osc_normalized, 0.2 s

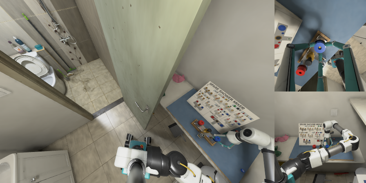R 241 -651 958, 1 -1 -100, -74 67 -1, 32, tips 0 -24 197, 20 11 197, -18 11 197. Base. Camera 89 6 1828, 51 8 -86, 15 -99 0

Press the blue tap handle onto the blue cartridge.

[0.002, -0.003, 0.064, 0.000, 0.000, 0.000, 0.52, 0.000, 0.034, -0.024, -0.040, -0.023, -0.039, 0.040, -0.024, -0.038, 0.000, 0.000, 0.000]
